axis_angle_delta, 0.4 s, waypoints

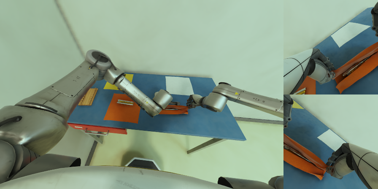R 540 -300 210, 0 0 -100, 100 4 0, 0, tips 18 44 133, 25 60 135, 6 62 135, -11 56 132. L 534 -82 216, -1 -1 -100, -100 -4 1, 0, tips 18 -46 133, 25 -60 135, 6 -58 134, -11 -55 131. Base. Head 6 50. Camera 133 5 796, 64 7 -77, 11 -99 0

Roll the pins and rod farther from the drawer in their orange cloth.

right position: -1.5 0.0 -1.0; rotation: 0.05 -0.04 1.00 0.7; gripper: 0.0; thumb: 0.1 1.1 -0.4; index: -0.1 -0.8 -0.3; middle: 0.0 -0.2 -0.1; ring: 0.0 0.0 0.0
left position: -1.8 0.0 -1.0; rotation: 0.08 -0.11 0.99 1.7; gripper: 0.0; thumb: 0.1 -1.0 -0.4; index: -0.1 0.8 -0.3; middle: 0.0 0.2 -0.1; ring: 0.0 0.0 0.0
base: 0.0 0.0 0.0
head: 0.1 0.0
